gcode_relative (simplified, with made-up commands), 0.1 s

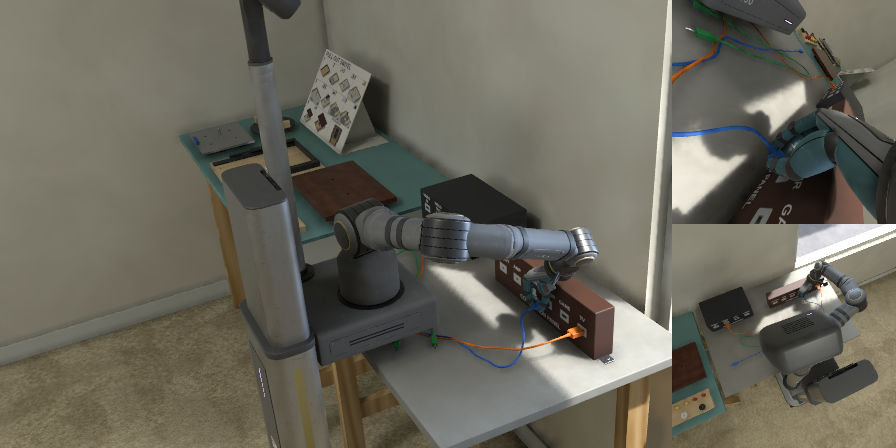R 397 -144 62, 5 1 -100, -18 98 0, 10, tips 13 29 105, 21 50 106, 5 52 106. Base. Camera -467 -1385 1080, 28 84 -46, 92 -38 -12

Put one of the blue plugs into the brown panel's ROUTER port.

G91 G1 X0.0 Y0.0 Z0.0 A0.0 B0.0 C0.0 S0.0
